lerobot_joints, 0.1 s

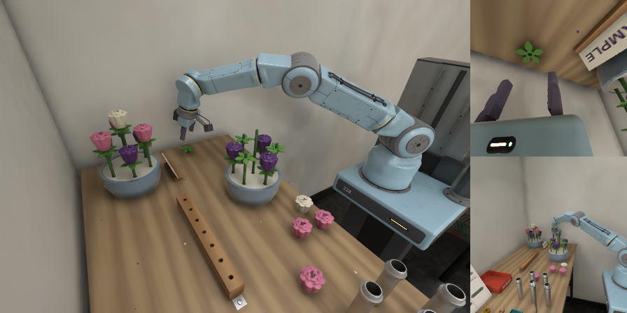R joints 30 60 -20 49 -2 69 -17, 637 -456 92, 16 -19 -97, 73 68 -1, 63. Torso joints 503. Base. Camera 870 260 482, -45 -71 -54, -85 52 3
{"j1.pos": 30.2, "j2.pos": 60.0, "j3.pos": -19.9, "j4.pos": 49.1, "j5.pos": -2.0, "j6.pos": 69.0, "j7.pos": -17.3, "grip.pos": 87, "t1.pos": 502.9, "forward.pos": 0.0, "left.pos": 0.0, "turn_left.pos": 0.0}

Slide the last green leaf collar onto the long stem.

{"j1.pos": 31.2, "j2.pos": 62.2, "j3.pos": -18.0, "j4.pos": 50.6, "j5.pos": 0.1, "j6.pos": 62.3, "j7.pos": -18.7, "grip.pos": 87, "t1.pos": 503.0, "forward.pos": 0.0, "left.pos": 0.2, "turn_left.pos": 0.0}
